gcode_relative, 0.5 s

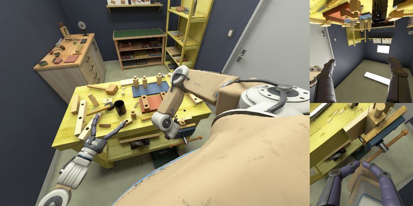R 236 -329 918, 15 -32 -94, -92 -39 -1, 4, tips 0 -11 146, 0 9 147. L 433 -59 1131, 57 -82 0, 82 57 0, 126, tips 0 74 146, 0 -74 147. Base. Head -40 48. Camera 75 -51 1573, 51 -43 -74, -64 -77 0

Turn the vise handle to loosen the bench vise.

T1 G91 G1 X-29.8 Y-3.4 Z-87.2 A-2.3 B-0.4 C9.4 S0.0
T1 M100 (thumb) 0.0 4.3 -1.2
T1 M100 (index) 0.0 -6.7 -2.5
